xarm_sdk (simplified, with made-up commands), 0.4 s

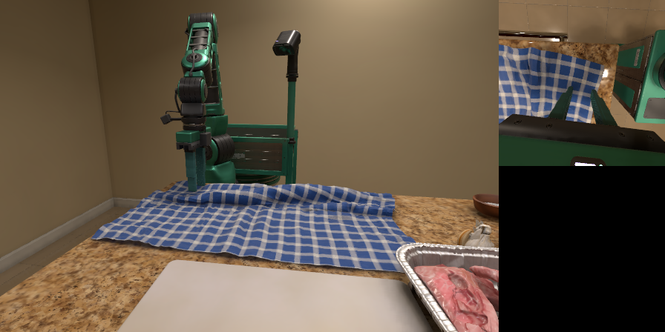R 622 -4 930, 0 0 -100, -99 11 0, 44. Camera 1426 323 1207, -95 -20 -25, -20 98 0
arm.set_servo_cartesian([622.1, -3.9, 929.8, 179.9, -0.1, -96.1])
arm.set_gripper_position(294)

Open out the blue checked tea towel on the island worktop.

arm.set_servo_cartesian([622.3, -4.4, 921.0, 179.8, -0.1, -96.1])
arm.set_gripper_position(276)
